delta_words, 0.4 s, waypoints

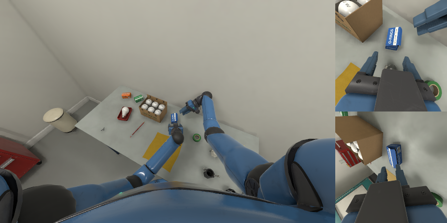R 119 727 527, -69 71 -10, 72 70 1, 27. L 55 755 421, -1 68 73, 100 0 1, 72. Base. Camera 832, 0 80 59, 100 0 0

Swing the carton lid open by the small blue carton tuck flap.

R left 2 down 4 L down 25 away 20 close 6 B500500500
